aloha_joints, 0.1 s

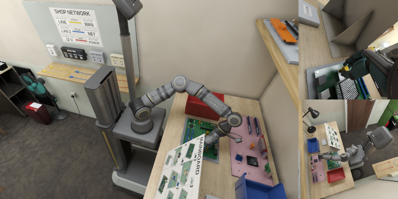R joints -41 58 -65 80 21 94 122, 458 -60 71, 0 0 -100, -83 -56 0, 13, tips 11 26 105, 20 51 106, 5 52 106. Torso joints 533. Base. Camera 313 -545 839, -25 68 -69, 95 32 -3
[-0.708, 1.017, -1.138, 1.397, 0.366, 1.637, 2.126, 0.17, 0.011, 0.026, 0.105, 0.020, 0.051, 0.106, 0.005, 0.052, 0.106, 0.533, 0.000, 0.000, 0.000]

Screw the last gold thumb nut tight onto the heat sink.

[-0.920, 0.880, -1.161, 1.658, 0.178, 1.269, 1.794, 0.24, 0.011, 0.023, 0.105, 0.020, 0.055, 0.106, 0.005, 0.055, 0.106, 0.533, 0.000, 0.000, 0.000]
